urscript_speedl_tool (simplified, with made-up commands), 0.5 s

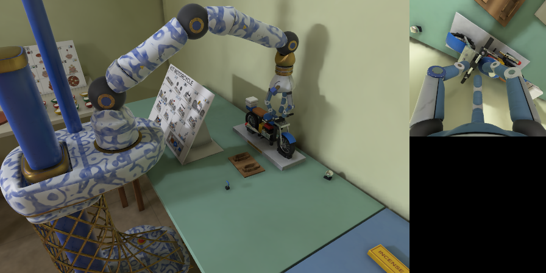R 269 489 919, 2 100 -1, -47 2 88, 26, tips 0 -26 146, 16 10 146, -16 9 147. Base. Camera 674, -2 54 84, 100 3 0

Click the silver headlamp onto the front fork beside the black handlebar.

speedl(in_tool([0.000, -0.001, -0.040, 0.00, 0.00, 0.00]), a=5)
rq_move(206)
set_thumb([0.000, 0.000, 0.000])
set_index([0.000, 0.000, 0.000])
set_middle([0.000, 0.000, 0.000])
set_base([0.000, 0.000, 0.000])
